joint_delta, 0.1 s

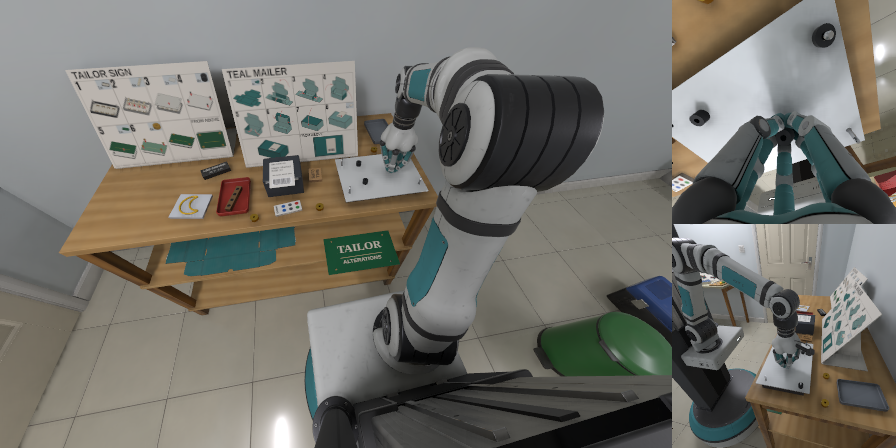R joints 15 12 101 0 68 158, 544 -126 861, 0 0 -100, -99 -12 0, 3, tips 0 -8 149, 9 -2 149, 6 9 149, -5 9 149, -8 -2 151. Torso joints 427. Base. Head -11 55. Camera 12 172 1363, 56 -11 -82, -20 -98 0

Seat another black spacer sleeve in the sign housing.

R499503507500489500497t500513492i485504491m491486491r510486490l518505489 B500500500
